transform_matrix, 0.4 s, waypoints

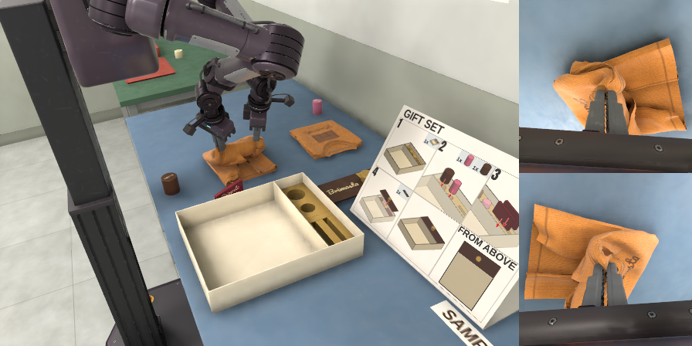R 279 53 93, 13 32 -94, -47 85 22, 4. L 397 50 94, -4 31 -95, -43 -86 -27, 2. Base. Camera 12 -1061 706, 27 80 -54, 92 -38 -9
right matrix: -0.872 -0.473 0.128 0.279 -0.415 0.852 0.319 0.053 -0.259 0.225 -0.939 0.093; gripper: 0.004
left matrix: 0.904 -0.425 -0.044 0.397 -0.392 -0.865 0.315 0.050 -0.171 -0.267 -0.948 0.094; gripper: 0.002
base: 0.000 0.000 0.000

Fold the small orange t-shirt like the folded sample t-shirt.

right matrix: -0.876 -0.470 0.108 0.278 -0.441 0.871 0.215 0.079 -0.195 0.140 -0.971 0.131; gripper: 0.003
left matrix: 0.903 -0.424 -0.067 0.395 -0.403 -0.891 0.211 0.078 -0.149 -0.163 -0.975 0.132; gripper: 0.000
base: 0.000 0.001 0.000
